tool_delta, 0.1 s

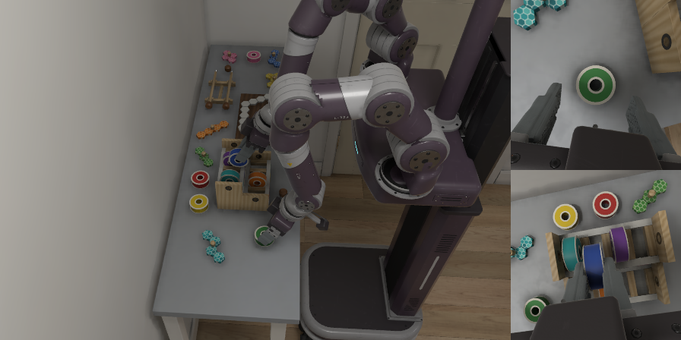R -39 940 891, -48 88 3, 6 0 100, 20. L 40 1040 715, -36 91 20, 47 0 88, 78. Base. Camera 1106, 0 75 66, 100 0 0

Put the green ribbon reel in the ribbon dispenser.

R506500527500500500480 L502499536 B500500500
